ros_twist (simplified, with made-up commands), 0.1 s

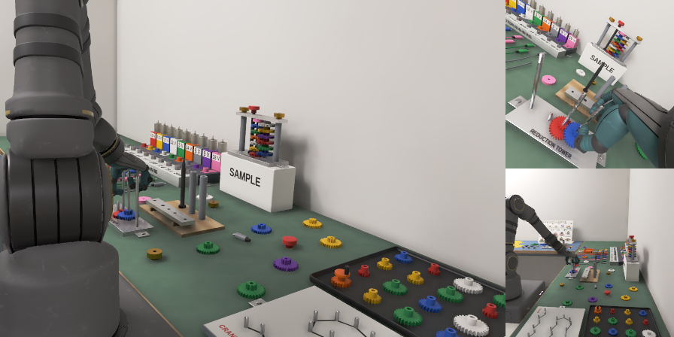R 296 372 66, 6 25 -97, 100 -4 5, 14, tips 15 20 90, 14 57 92, 6 36 58. Base. Camera -53 -466 333, 61 76 -22, 79 -61 7

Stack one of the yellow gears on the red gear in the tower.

twist: {linear: {x: 0.026, y: -0.016, z: 0.177}, angular: {x: 0.00, y: 0.00, z: 0.00}}
gripper: {position: 0.015}
thumb: {thumb_x: 0.000, thumb_y: 0.000, thumb_z: 0.000}
index: {index_x: 0.004, index_y: 0.014, index_z: 0.002}
middle: {middle_x: 0.000, middle_y: 0.000, middle_z: 0.000}
cmd_vel: {linear: {x: 0.000, y: 0.000}, angular: {z: 0.00}}
